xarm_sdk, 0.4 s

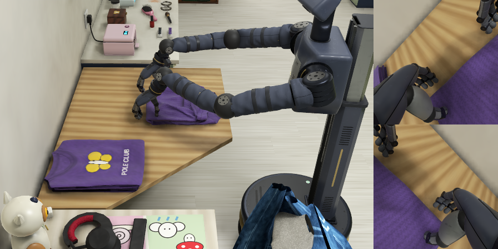R 731 -195 759, -13 -1 -99, 95 30 -13, 56, tips 15 11 124, 21 82 125, 4 83 125, -13 83 122, -28 84 110. L 713 7 759, -13 -1 -99, -99 9 13, 55, tips 15 -12 124, 21 -82 125, 4 -82 125, -12 -83 122, -28 -85 109. Base. Camera 419 1641 1859, 6 -82 -57, -100 -9 2
right.set_servo_cartesian([730.7, -194.8, 758.6, -172.7, -1.5, 107.2])
right.set_gripper_position(496)
right.move_thumb(14.9, 11.5, 124.0)
right.move_index(21.3, 82.3, 125.2)
right.move_middle(3.8, 82.6, 125.2)
right.move_ring(-12.6, 82.7, 121.7)
right.move_little(-27.5, 84.4, 109.6)
left.set_servo_cartesian([712.9, 7.1, 758.7, 172.4, -1.4, -94.8])
left.set_gripper_position(489)
left.move_thumb(14.9, -11.9, 124.5)
left.move_index(20.9, -82.1, 125.1)
left.move_middle(4.0, -82.1, 125.2)
left.move_ring(-12.4, -83.0, 122.0)
left.move_little(-27.8, -84.6, 109.4)
base.move(0.0, 0.0, 0.0)

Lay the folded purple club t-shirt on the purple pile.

right.set_servo_cartesian([731.1, -195.0, 741.3, -172.7, -1.4, 107.2])
right.set_gripper_position(497)
right.move_thumb(15.0, 11.1, 124.0)
right.move_middle(3.7, 82.5, 125.2)
right.move_ring(-12.6, 82.5, 121.7)
left.set_servo_cartesian([713.2, 6.5, 741.5, 172.4, -1.4, -94.8])
left.set_gripper_position(490)
left.move_thumb(15.0, -11.6, 124.5)
left.move_index(20.9, -82.3, 125.1)
left.move_middle(4.0, -82.2, 125.1)
left.move_ring(-12.5, -82.8, 121.9)
base.move(-0.2, 0.0, 0.0)
